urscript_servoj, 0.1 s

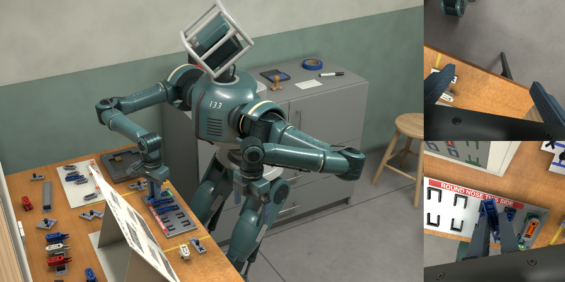R joints 85 12 -89 103 -95 92 75, 370 26 884, 0 0 -100, 28 -96 0, 14. L joints 103 102 -84 135 -79 105 -146, 255 389 977, 0 0 -100, 0 100 0, 110. Torso joints 338. Base. Camera 1107 1306 1942, -53 -68 -50, -78 62 -2
servoj([1.4834, 0.2082, -1.5476, 1.8012, -1.6497, 1.5987, 1.3077]) # right
rq_move(222) # right
servoj([1.7901, 1.7809, -1.4648, 2.3572, -1.3729, 1.8284, -2.5418]) # left
rq_move(0) # left
set_torso([0.338])
set_base([0.000, 0.000, 0.0000])

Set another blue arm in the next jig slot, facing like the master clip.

servoj([1.4721, 0.0814, -1.5422, 1.7300, -1.6607, 1.6088, 1.7067]) # right
rq_move(227) # right
